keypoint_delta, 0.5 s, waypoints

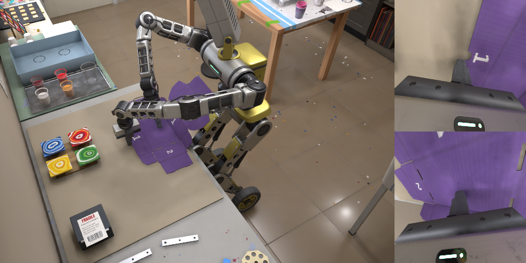R -180 1171 1155, 22 89 -40, -42 46 78, 0. L -310 1173 1046, -2 100 2, 89 1 46, 0. Base. Camera 1196, 0 72 69, 100 0 0

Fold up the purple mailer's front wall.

R499504499500501501500501501 L513472498496498515496499515 B500500500
